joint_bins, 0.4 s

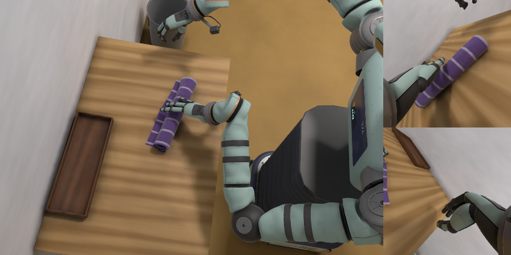R joints 95 77 -92 95 -121 28 -147, 663 -269 842, 20 8 -98, 92 33 21, 18, tips 13 24 104, 18 55 106, 3 55 105. L joints 68 23 -54 101 53 -108 99, 554 -30 782, 8 -1 -100, -98 15 -8, 25, tips 46 -87 63, 23 -120 82, 4 -129 86. Torso joints 142. Base. Camera 567 430 1762, -2 -40 -91, -98 -15 9

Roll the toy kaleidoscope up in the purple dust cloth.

128 128 128 127 129 128 127 57 128 128 128 128 128 128 128 128 128 124 127 122 117 115 146 121 77 128 128 128 128 128 128 128 128 128 128 128 128 128
